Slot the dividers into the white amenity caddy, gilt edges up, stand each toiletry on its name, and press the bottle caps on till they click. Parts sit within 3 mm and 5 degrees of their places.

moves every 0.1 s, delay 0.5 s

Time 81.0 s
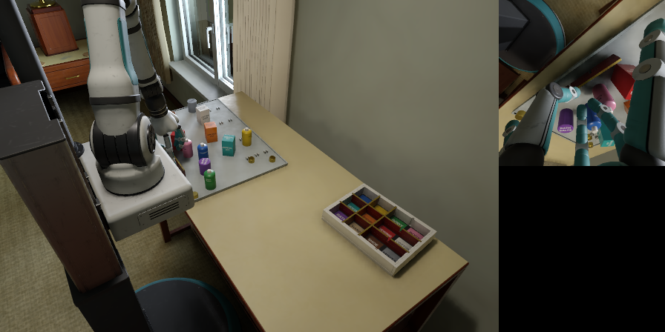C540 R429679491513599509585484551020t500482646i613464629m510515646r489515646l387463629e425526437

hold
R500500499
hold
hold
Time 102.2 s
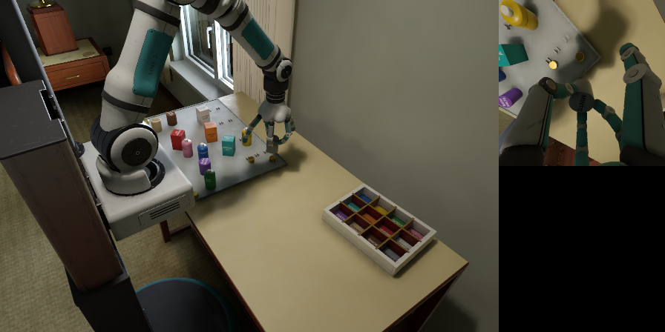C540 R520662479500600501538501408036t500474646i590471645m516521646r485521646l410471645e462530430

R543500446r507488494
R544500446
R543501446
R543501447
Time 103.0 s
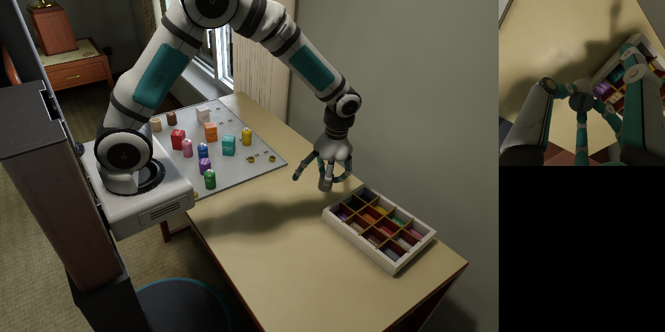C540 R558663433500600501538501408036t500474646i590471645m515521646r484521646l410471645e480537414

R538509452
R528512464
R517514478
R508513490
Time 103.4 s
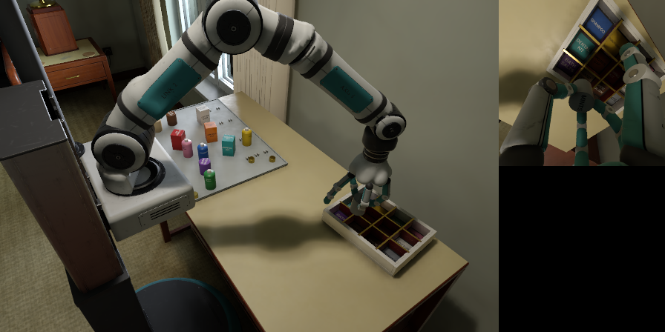C540 R580664408500600501538501408036t500474646i590471645m515521646r484521646l410471645e495549403

R502509497
R499505500
hold
hold
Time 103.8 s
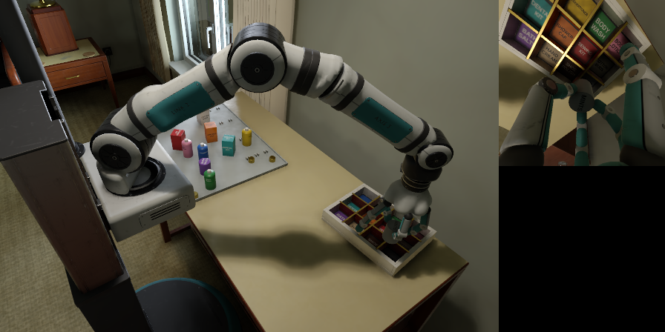C540 R594668390500600501538501408036t500474646i590471645m515521646r484521646l410471645e503559397

hold
hold
hold
R498499502
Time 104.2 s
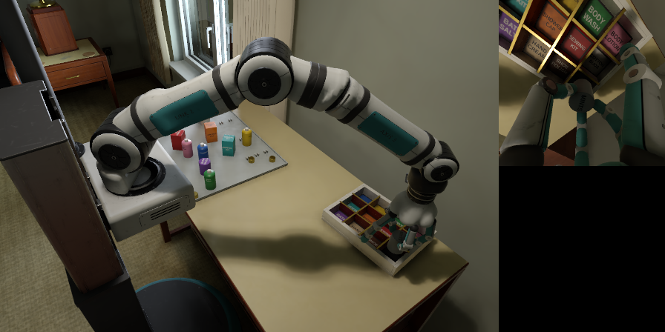C540 R596673388500600501538501408036t500474646i590471645m515521646r484521646l410471645e505564396

hold
R498499502
hold
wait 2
R497507499500500501500
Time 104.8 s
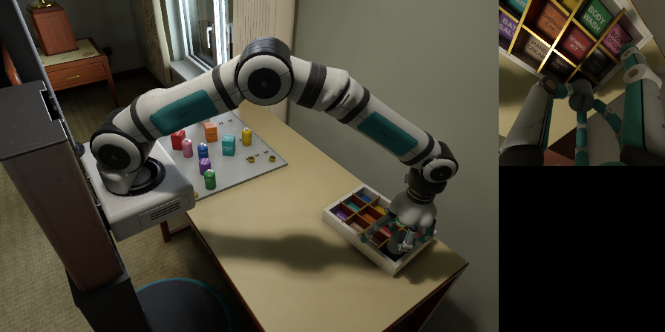C540 R596673388500600501538500408036t500474646i590471645m515521646r484521646l410471645e505564396

R496515498499500501500
R496517499
R498514500
R499510500
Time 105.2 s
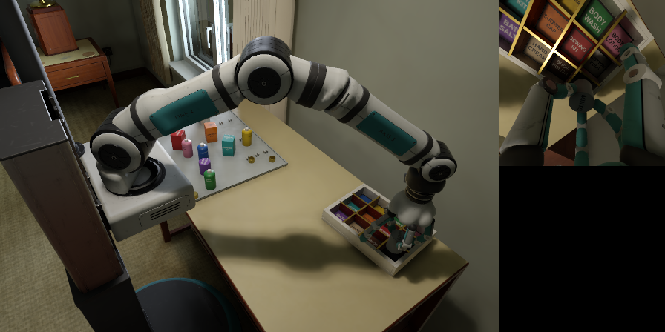C540 R596673389500600501538500408036t500474646i590471645m515521646r484521646l410471645e505563396

R499505500
hold
hold
R499499500
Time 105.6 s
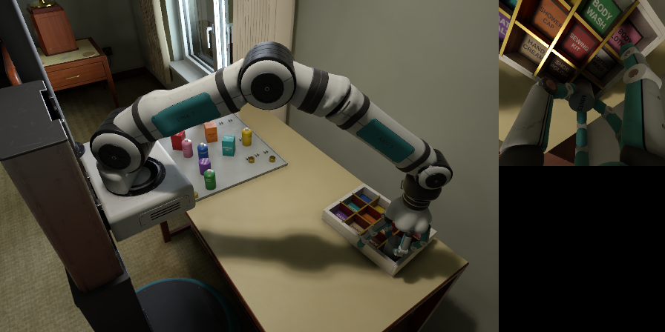C540 R595679388499600500538500408036t500474646i590471645m515521646r484521646l410471645e506566396

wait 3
R499500500
R499502500
R499502500
R499501500
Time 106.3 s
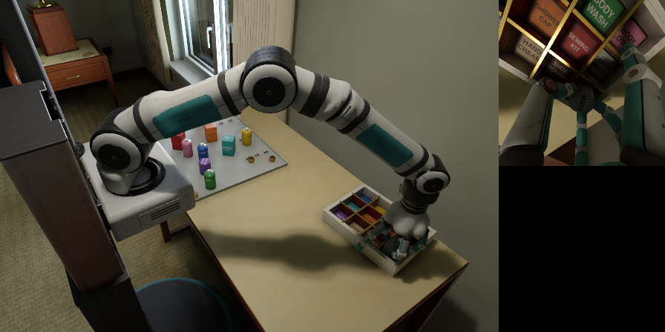C540 R595682388499600500538500408036t500474646i590471645m515521646r484521646l410471645e507568396

R499500500
hold
Rm493489495r507487494
hold
Rt500512494m495492496r505490495
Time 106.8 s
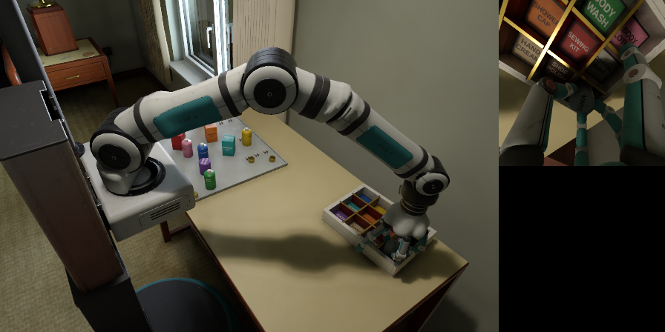C540 R595683388499600500538500408036t500474646i590471645m515521646r484521646l410471645e508568396

Rt500504499m498497499r502497499
R499499500t500499500m500501500r500501500
hold
Rm501501500r500501500
Rt500500499r500501500
R499497500t500497500m502502500r498502500
R499491500t500492500i508497496m504505500r495506500l492498496
R497483501t500491501i513496492m505506500r495506500l487496492
R490474507t500494500i513496492m504505500l485495491
R481469515t500498500i513496491l487496491
R467472527500499500500i511496492m501502500l489497491
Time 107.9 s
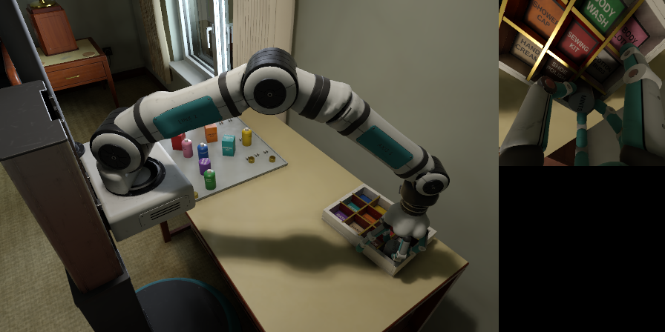C540 R595683388499600500538500408040t500472646i590471645m516523646r483523647l410471645e508568396

R454480537500498500500i509497493r500501500l495498495
R447488543500498500500
R445493544500497501500l496499497
R445497544501497501500
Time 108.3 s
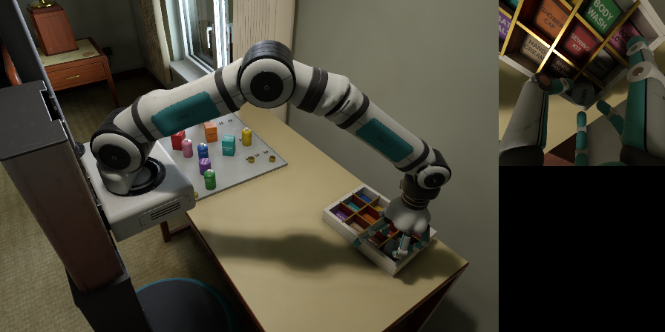C540 R594677389500600500538500408055t500463646i600468639m521528646r479529647l399467639e505564396

R445500544501497500500
R445501544500497500500i501499499l496499496
R445500544500497501500
R446500544501496501500l496498496
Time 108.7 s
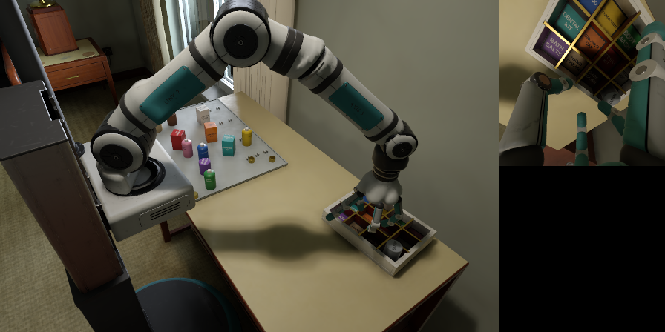C540 R576668403501600500540499408057t500463646i612464630m522530646r478530647l393465635e492546403

R446500544501496501500l498499498
R446500544501497501500
R446500544501497501500l497499497
R446500543500496501500
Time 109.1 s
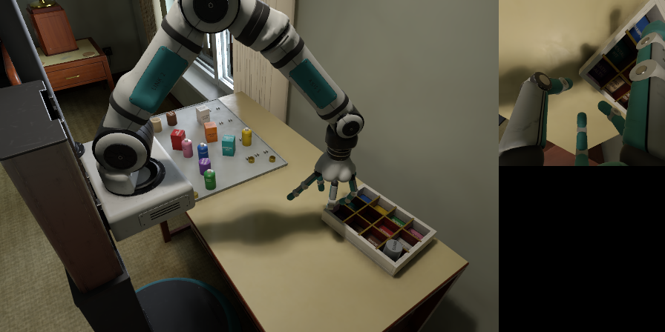C540 R549668425501600499545499411058t500463646i612464630m522530646r478530647l391465633e475533412

R447500544501496500500
R446500544501496500500l496499496
R446500543501496501500
R446500543501496501500l497499497
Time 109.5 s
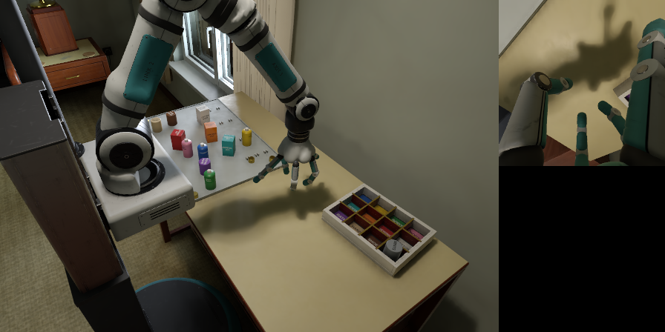C540 R529668442500600500549500413058t500463646i612463629m522530646r478530647l391464632e466529417

R447500544501496501500l497499497
R447500544501496501500
R447500545501496501500
R446500545501496501500
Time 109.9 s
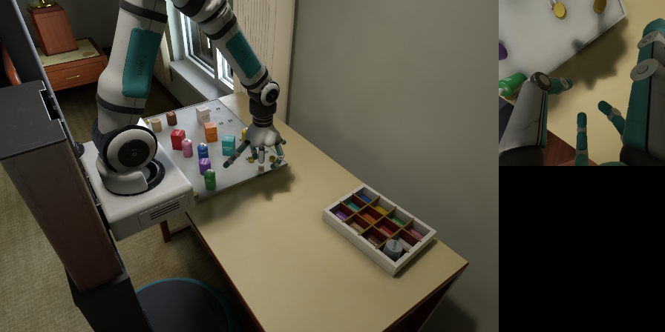C540 R505668461501600500554499416058t500463646i612463629m522530646r478530647l389464631e455525423

R446500544501496501500
R447500544501497501500
R447500545501497501500
R446501545501497501500
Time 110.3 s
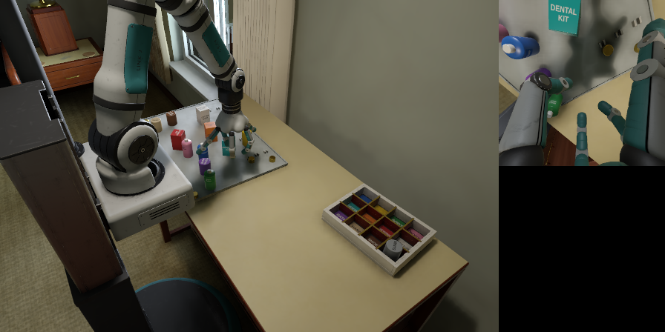C540 R481669479501600499559499419058t500463646i612463629m522530646r478530647l389464631e446525429

R446500545501497501500
R446500545501496501500
R446500545
R446501546501497501500
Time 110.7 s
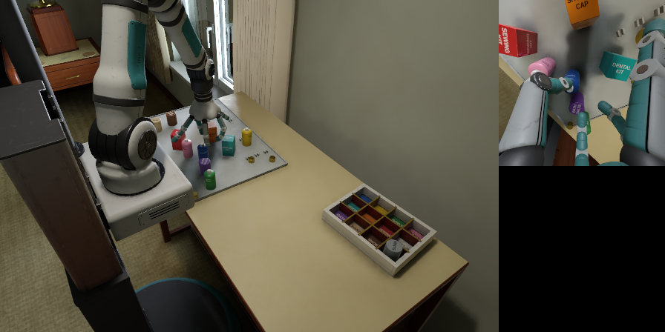C540 R455669501501600500564499423058t500463646i612463629m522530646r478530647l389464631e437528440

R447501545501497501500
R450501542500498501500
R455502537500498501500
R466504528
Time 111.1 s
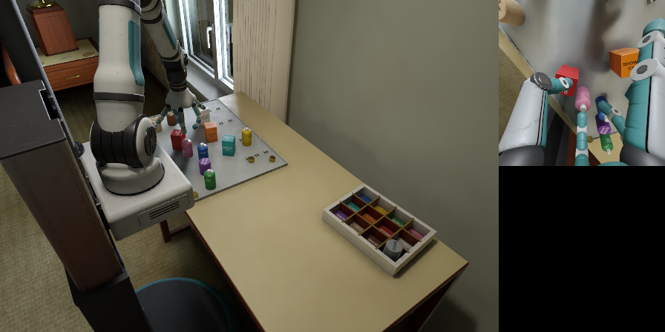C540 R431670520501600500568499426058t500463646i612463629m522530646r478530647l389464631e428533451

R477505519
R489505509
R496506502
R500504500501500500500
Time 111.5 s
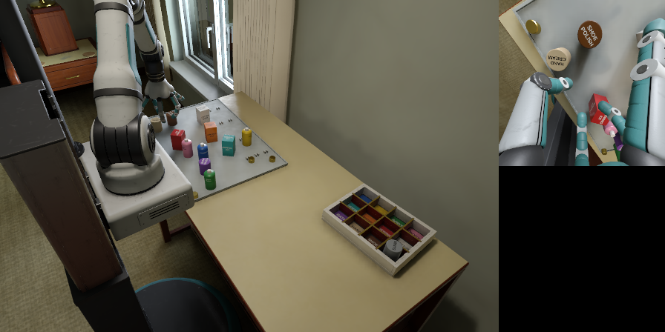C540 R411670536501600500570499428058t500463646i612463629m522530646r478530647l389464631e421540460

hold
R500500499
hold
hold
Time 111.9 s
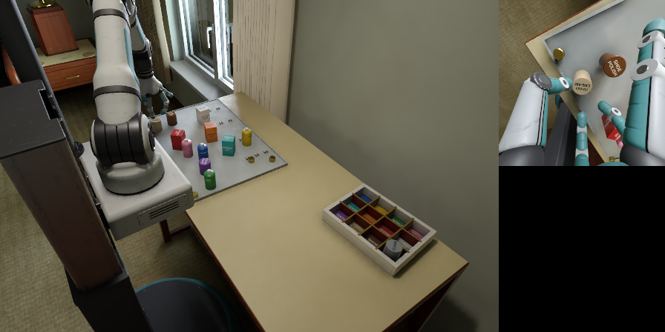C540 R400673545500600500571500429058t500463646i612463629m522530646r478530647l389464631e416547466

hold
hold
R501499499
R502499498
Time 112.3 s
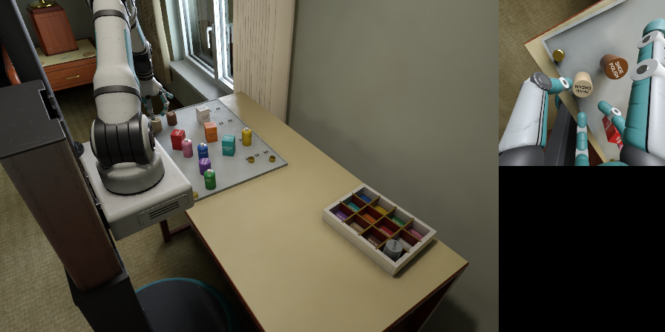C540 R400674545500600500571500429058t500463646i612463629m522530646r478530647l389464631e416548467

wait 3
R501509499t500502500m499498500r502497500l499499499
R502518500t500506500m496495500r504495500
R502520500t500509500m495493500r506492500
R500517500t500511500m493491500r506491500l499500499
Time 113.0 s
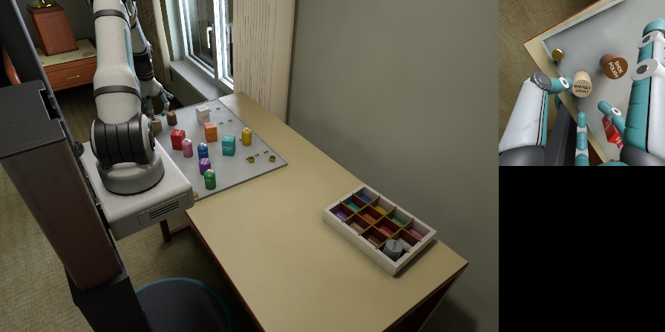C540 R400674545500600500571500429058t500463646i612463629m522530646r478530647l389464631e416547466

R500511499t500502499m499498499r502497499
R500507498t500505498i498501502m497495498r503495498l501501501
Rt500506497i497501503m497496498r503495497l502501502
Rt500508498i496502504m496495499r504495498l503501502
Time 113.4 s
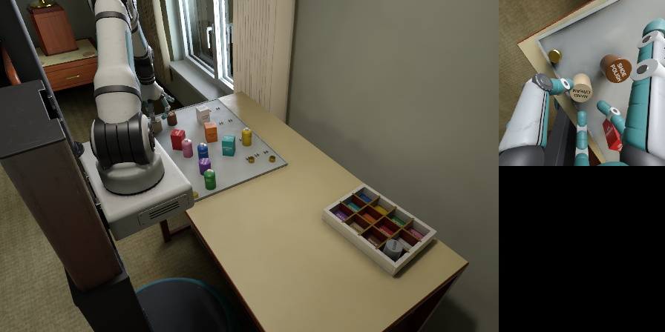C540 R401679545500600500571500429050t500467646i612463629m520527646r481527647l388463630e416549468

Rt500508497i496502504m496495498r504494497l503501502
Rt500508497i496501503m496494497r505494497l502501502
Rt500509496i497501503m495493497r505493497l501500500
Rt500510496r505492497l499500499
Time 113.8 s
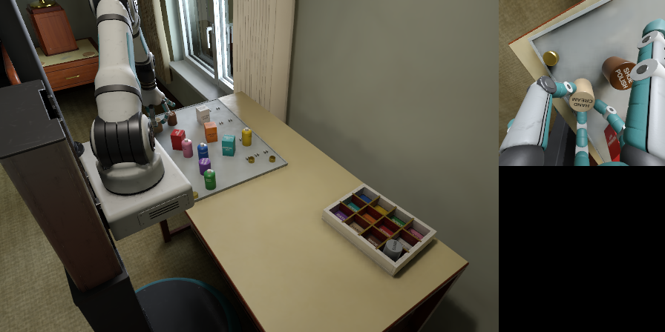C540 R401684546500600500571500429038t500473646i612463630m516522646r484522646l390464632e415552471

R500498499t500511495i496501503m494493496r506492496l501500500
R500491499m494492496r506491496l505502503
R501482498t500512494m494491495r507491495l506502504
R505469495t500513494i497501502m493490495r507490495l506502504
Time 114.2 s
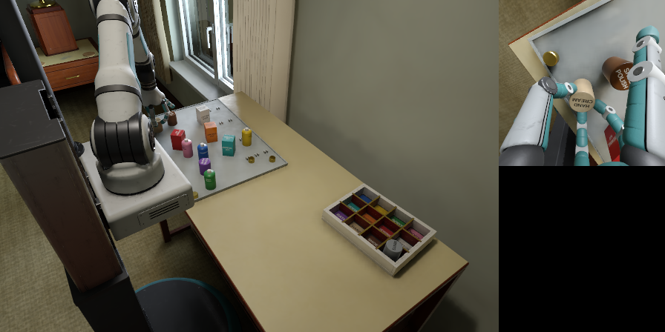C540 R401684546500600500571500429037t500474646i606465635m516522646r485521646l396466637e415553471

R511461490t500514494i496501503l506502504
R523458481t500514493i496502503m492489494r508489494l506502504
R536461471
R546472464t500515492r509488493l504501502
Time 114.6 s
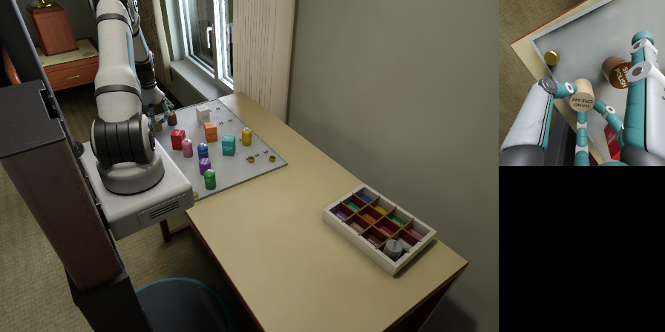C540 R401682546500600500571500429036t500474646i603466638m516522646r485521646l398467638e415552470

R551484460499501500500
R552493458499502500500i498500501l502501501
R553497458m492488494l503501501
R553500458
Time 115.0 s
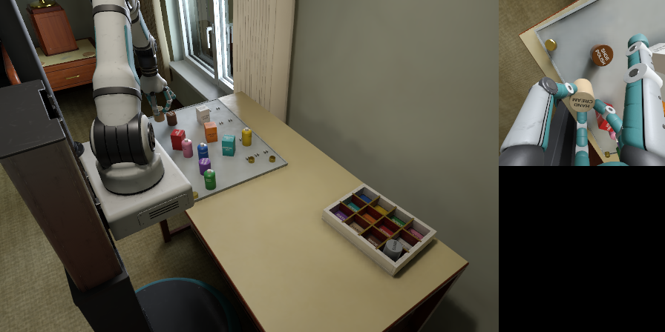C540 R408666540500600501571500429036t500474646i599468640m516521646r485521646l405469642e419542461

R553501458500501500500i498501501
R553501458
R553500458499502499500
R553500458i497501501r508487494
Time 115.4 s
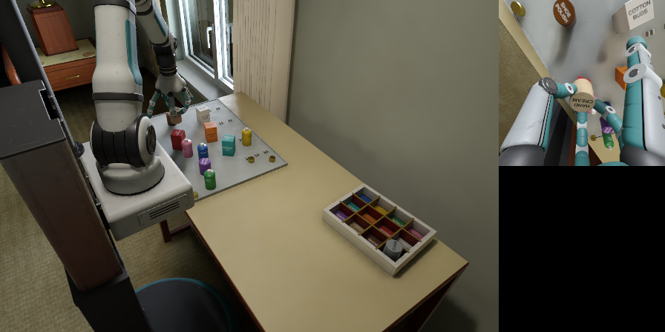C540 R433660521500600501569501428036t500475645i597468642m516521646r485521646l409471644e430529444

R553501458
R553501458500501499500i497501501m491488493
R553501458500502499500i496501502r508487493
R553500458
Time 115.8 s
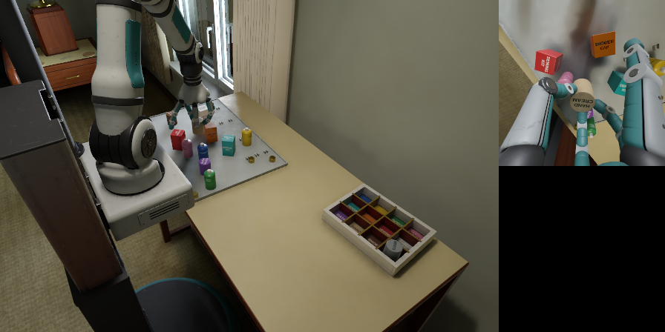C540 R453660506499600501569502427036t500475645i595469643m516521646r485521646l411471645e436526436

R554500458499501499500
R554500458499502499500
R554501458
R553501458499501499500
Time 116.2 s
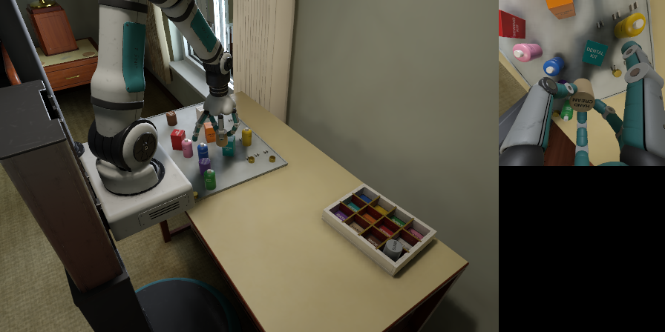C540 R476661488499600501567501426036t500474646i592470644m516521646r485521647l411471645e442524428

R553501458499501499500
R554500458500501499500
R554500458500501499500
R554501458499501499500
